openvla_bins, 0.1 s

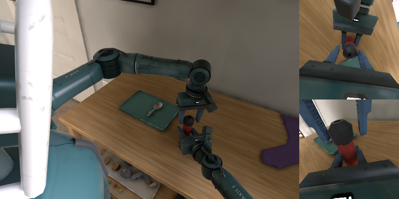R 144 121 721, -22 -42 88, 97 -13 18, 35. L 151 77 666, -2 77 63, -99 8 -13, 56. Base. Camera 593, 2 -77 -64

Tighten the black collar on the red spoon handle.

128 128 128 128 132 131 59 128 128 128 129 93 98 130 128 128 128
